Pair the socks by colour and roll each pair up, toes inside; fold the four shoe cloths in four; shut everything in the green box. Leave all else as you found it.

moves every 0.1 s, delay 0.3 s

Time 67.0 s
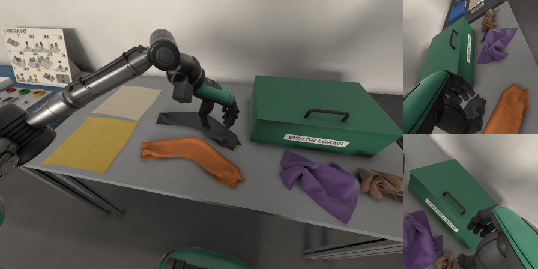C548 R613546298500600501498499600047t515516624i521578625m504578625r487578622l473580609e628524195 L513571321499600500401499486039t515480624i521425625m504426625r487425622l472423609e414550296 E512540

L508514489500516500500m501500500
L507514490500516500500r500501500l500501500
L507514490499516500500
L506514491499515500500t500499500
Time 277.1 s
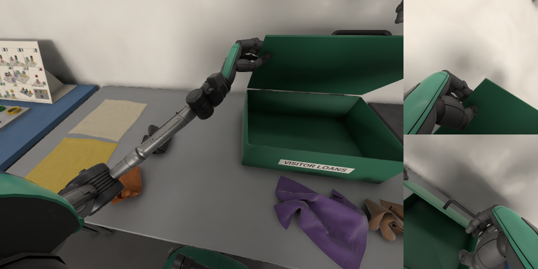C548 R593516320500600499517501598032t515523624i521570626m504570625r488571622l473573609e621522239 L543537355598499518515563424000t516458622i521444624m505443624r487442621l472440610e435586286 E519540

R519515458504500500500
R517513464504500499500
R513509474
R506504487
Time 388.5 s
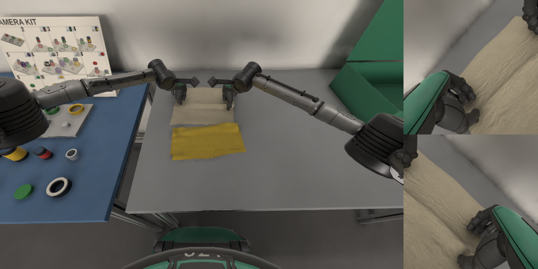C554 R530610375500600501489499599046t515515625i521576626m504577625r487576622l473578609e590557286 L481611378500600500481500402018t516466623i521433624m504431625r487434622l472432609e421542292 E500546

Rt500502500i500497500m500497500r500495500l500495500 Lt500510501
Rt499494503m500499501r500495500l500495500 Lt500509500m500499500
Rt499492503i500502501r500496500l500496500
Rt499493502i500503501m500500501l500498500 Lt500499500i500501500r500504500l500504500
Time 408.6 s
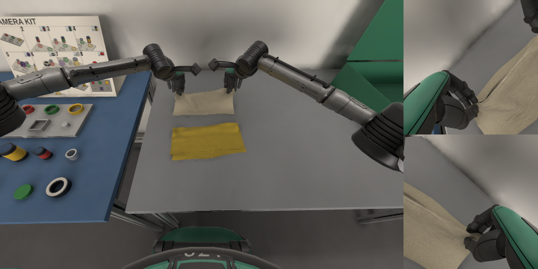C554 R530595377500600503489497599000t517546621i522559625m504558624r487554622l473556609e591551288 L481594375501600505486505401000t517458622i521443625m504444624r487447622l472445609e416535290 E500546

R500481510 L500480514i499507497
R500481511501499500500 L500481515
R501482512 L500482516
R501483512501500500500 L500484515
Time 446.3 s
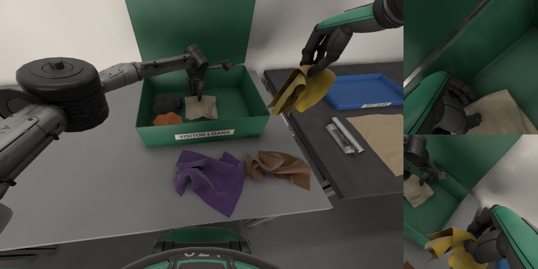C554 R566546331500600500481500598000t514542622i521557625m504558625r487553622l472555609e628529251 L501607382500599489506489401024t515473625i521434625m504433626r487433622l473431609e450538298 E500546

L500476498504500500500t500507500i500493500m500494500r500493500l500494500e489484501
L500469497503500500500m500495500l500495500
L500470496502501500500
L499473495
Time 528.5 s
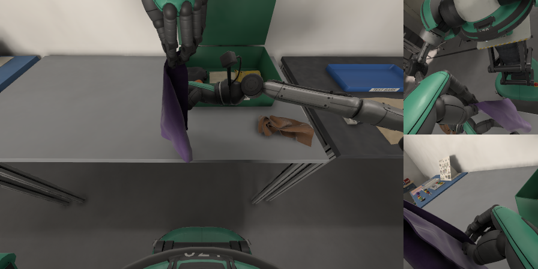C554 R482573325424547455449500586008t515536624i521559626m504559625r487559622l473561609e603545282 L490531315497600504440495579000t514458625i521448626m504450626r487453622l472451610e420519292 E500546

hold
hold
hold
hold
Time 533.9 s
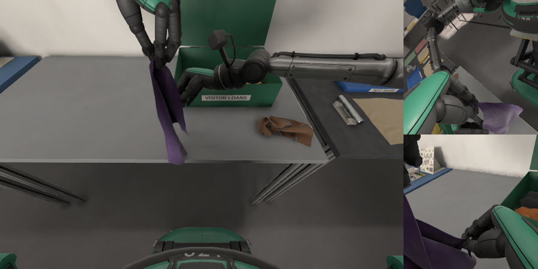C554 R486569331434569470458500591000t515542625i523552626m504550625r487547622l472549609e603524284 L483531315496600499404496528000t515458625i521448626m504450626r487453622l472451610e403520282 E500546

R508490501503503493500 L492499499500483500500e486497486
R508489500503503493500 L493499499499483500500
R509489499503503493500 L493499500500483499500
R509491498502502493500 L492501500500483499500
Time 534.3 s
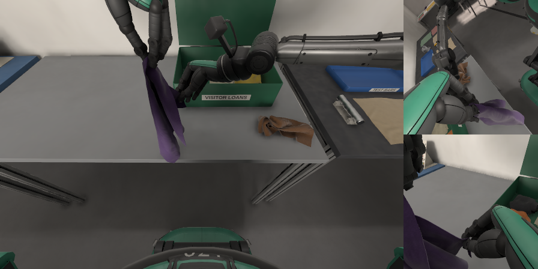C554 R490565332441577476462500592000t515542625i523552626m504550625r487547622l472549609e604517283 L479531314497600498400497504000t515458625i521448626m504450626r487453622l472451610e397519276 E500546

R509491498502502493500 L492502500500482500500
R509491498503503492500 L492503499499482500500
R509492496503503492500 L493504499500482499500
R509492495502503492500 L492504499500483499500
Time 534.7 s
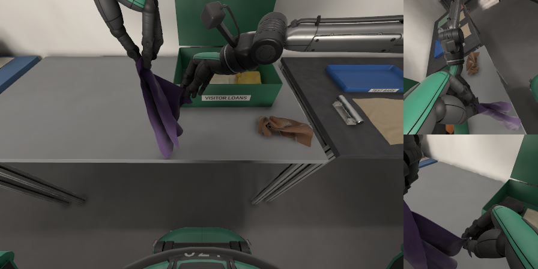C554 R494561332448583481465500594000t515542625i523552626m504550625r487547622l472549609e605512281 L476532315498600497403497478000t515458625i521448626m504451626r487453622l472451610e392519271 E500546

R509492495502503493500 L492505499500483499500
R509491495502502493500 L492505500500483500500
R509492494502502493500 L493505500500483500500
R508492493502503493500 L493505499500483500500e492497487
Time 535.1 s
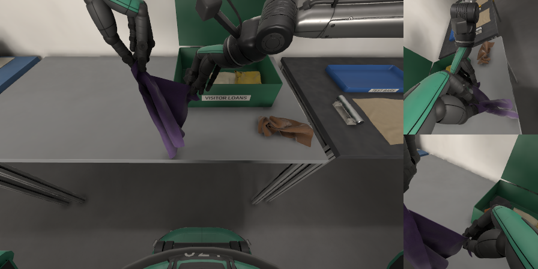C554 R498558330456589486469500595000t515542625i523552626m504550625r487547622l472549609e605509280 L473534314500600496410498456000t515458625i521448626m504451626r487453622l472451610e388520266 E500546

R507492493502503493500 L493506499500483499500
R506492491502502492500e497487496 L493506499500484499500
R506492491502502493500e497485495 L493506499500484500500
R506492491501502493500e497488496 L493506499500485500500
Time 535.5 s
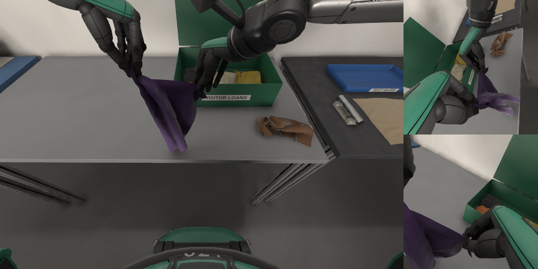C554 R502554328466594491474500597000t515542625i523552626m504550625r487547622l472549609e605504277 L470536314502600496427499432000t515458625i521448626m504451626r487453622l472451610e384519259 E500546

R505492491501503493500 L494505500500485500500
R504493491501503494500 L495506500500485500500
R504492491502502494500 L495505500500486500500
R503492490501502494500 L494506499500487500500
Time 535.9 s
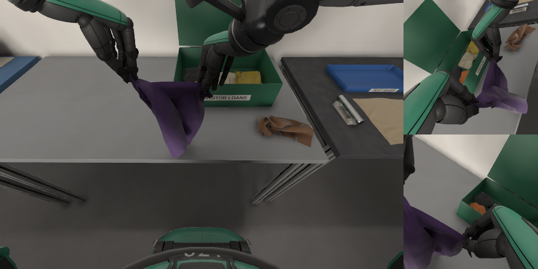C554 R505551324476597494478500597000t515542625i523552626m504550625r487547622l472549609e604498275 L467539314503600497445499417000t516458625i521448626m504451626r487453622l472451610e382519256 E500546

R502492490501502494500 L494506499500487500500
R502493490501501494500 L495505499500488500500
R502494491501501495500 L495505500500489500500
R502494491500502496500 L495505500500489500500
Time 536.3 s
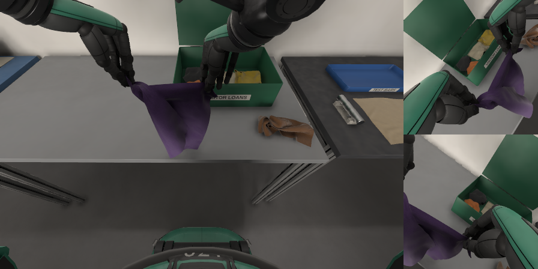C554 R507548320484599497481500598000t515542625i524552626m504550625r487547622l472549609e603494274 L465542314505600497463499407000t516458625i521447626m504451626r487453622l472451610e382520255 E500546

R501494491500502496500 L496504499500490500500
R501495492500502496500 L496503499500491500500
R500495493501501496500 L497503499501492500500
L498502500
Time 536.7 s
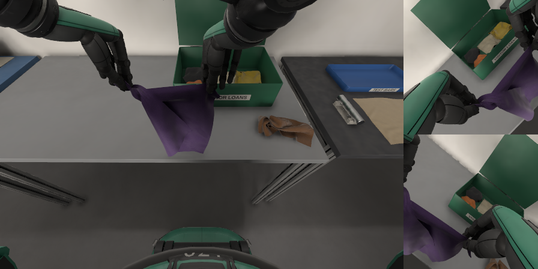C554 R508546316489599498483500599000t515542625i524552626m504550625r487547622l472549609e601492273 L463543314505600498477500403000t516458625i521447626m504451626r487453622l472451610e382520254 E500546

R500499498 L499501500500499500500
L500500500
hold
hold
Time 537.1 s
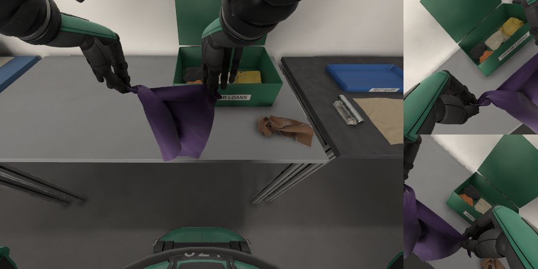C554 R508544314494600500484499599000t515542625i524552626m504550625r487547622l472549609e599489273 L462545314506600500486500401000t516458625i521447626m504451626r487453622l472451610e382520254 E500546

hold
hold
hold
hold
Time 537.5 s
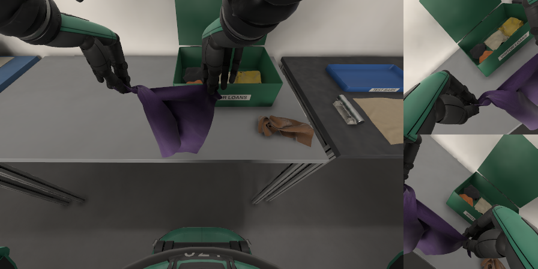C554 R508544314494600500484500599000t515542625i524552626m504550625r487547622l472549609e599489273 L462545314506600499485500401000t516458625i521447626m504451626r487453622l472451610e381520254 E500546

hold
hold
hold
hold
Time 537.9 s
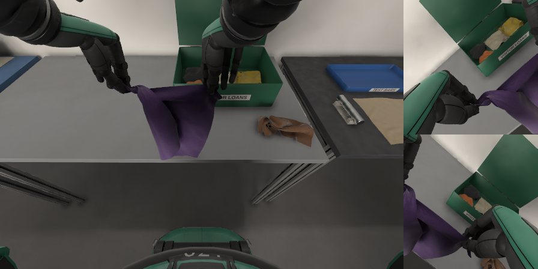C554 R508544314494600499484500599000t515542625i524552626m504550625r487547622l472549609e599489273 L462545314506600499485500401000t516458625i521447626m504451626r487453622l472451610e381520254 E500546

hold
hold
hold
hold
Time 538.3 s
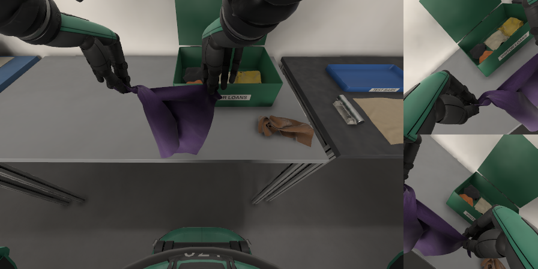C554 R508544314494600499484500599000t515542625i524552626m504550625r487547622l472549609e599489273 L462545314506600499485500401000t516458625i521447626m504451626r487453622l472451610e381520254 E500546

hold
hold
hold
hold
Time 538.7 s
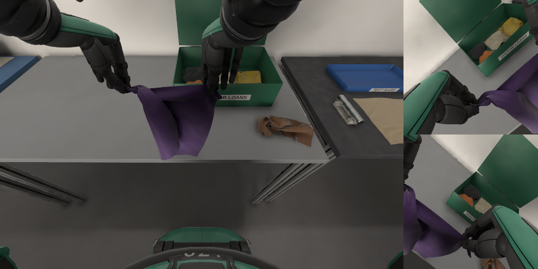C554 R508544314494600499484500599000t515542625i524552626m504550625r487547622l472549609e599489273 L462545314506600499485500401000t516458625i521447626m504451626r487453622l472451610e381520254 E500546

hold
hold
R500497502499497499500 L500500503500500498500
R499494504498494498500 L500499506499500496500
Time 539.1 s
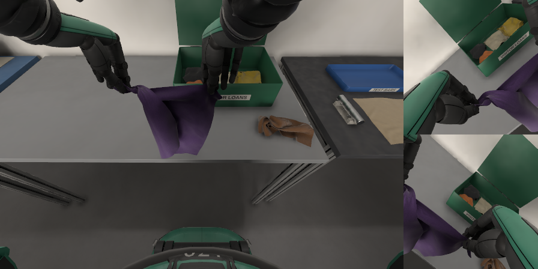C554 R508544314494600499484500599000t515542625i524552626m504550625r487547622l472549609e599489273 L462545314506600499485500401000t516458625i521447626m504451626r487453622l472451610e381520254 E500546

R498492506498491497500e498498500 L500499508499500495500
R498492507498489496500 L501499509499500495500
R498490508498488495500 L501500510499501494500
R499490508497488495500 L502500511499501493500
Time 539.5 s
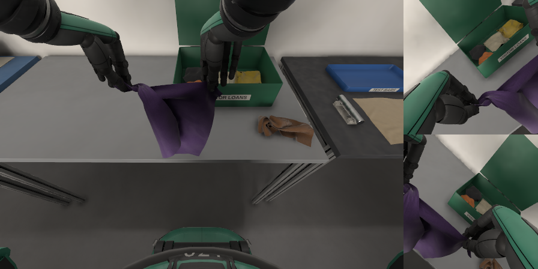C554 R507543315497600497476502597000t515542625i524552626m504550625r487547622l472549609e599489273 L463544316511599498485500401000t516458625i521447626m504451626r487453622l472451610e381521254 E500546

R498489509497487495500 L502499512499500492500
R498488509497486495500 L502499512499501492500
R498489509497486495500 L501499512499501492500
R498489508497486495500 L501499512499500492500
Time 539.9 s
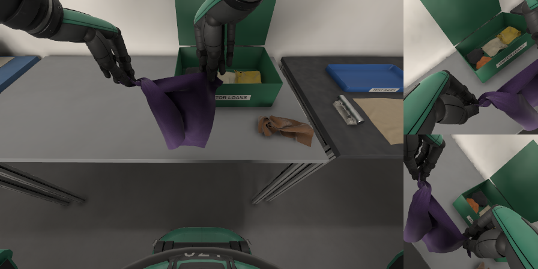C554 R507539318504600493462508592000t515542625i524552626m504550625r487547622l472549609e598489275 L464544320519598497484500401000t516458625i521447626m504451626r487453622l472451610e381522254 E500546

R498489508498486495500 L502499512499500492500
R498489508498487496500 L502500511499501492500
R498491508497488496500 L501500510499501493500
R498492507497489496500e489498505 L500499510499500494500
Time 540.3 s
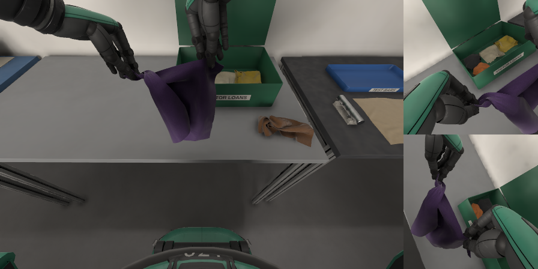C554 R506534322515598491442516580000t515542625i524552626m504550625r487547622l472549609e594491278 L465544326532595494483500401000t516458625i521447626m504451626r487453622l472451610e381523254 E500546

R498492505498490496500 L501499509499500495500e500500501
R499493504499492497500 L501500506500500495500e500498499
R500496502 L501500503500500497500t500489496i500507497m500501498r500498500l500497500
Lt500495498i500504498m500499499r500496500l499495500
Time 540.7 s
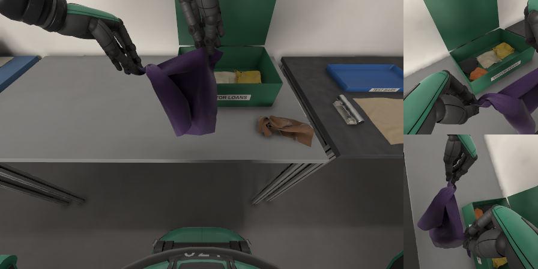C554 R506530325522597490432523570000t515542625i524552626m504550625r487547622l472549609e590491280 L466543330540591492482500402000t516458625i521447626m504451626r487453622l472451610e381524254 E500546

L500501500t499506499i500493500m500491499r500490500l500490500
Lt499502500i499501499m500497500r500495500l500496500
L499501500t499508500i499496499m500491501r500492500l501494499
L499501500t500504500i500498499m500497500r500497500l501497500
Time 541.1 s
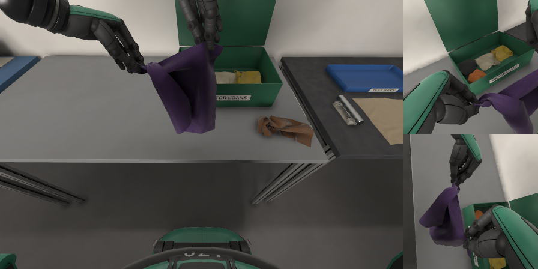C554 R506529326524597490429525566000t515542625i524552626m504550625r487547622l472549609e588490281 L466544331543590492482500402000t516458625i522446626m504449625r487450622l472447610e381524254 E500546

L497504501499502497500t500508500i500492500m500492500r500492500l499491500
L494506503498503494500t500502500i500498500m500499500r500498500l500497500
L491508504497504491500t500506500i500494500m500494500r500494500l500493500
L490510505496505489500t500502500i500498500m500498500r500498500l501498500
